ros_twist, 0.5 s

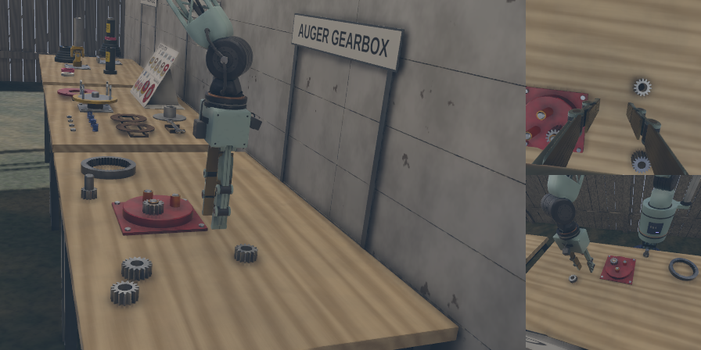R 753 -394 82, -2 2 -100, -1 -100 -1, 68. Camera 393 -1559 546, 35 89 -29, 93 -34 10

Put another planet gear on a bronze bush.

twist: {linear: {x: 0.095, y: -0.130, z: -0.033}, angular: {x: -0.01, y: 0.00, z: 0.06}}
gripper: {position: 0.068}
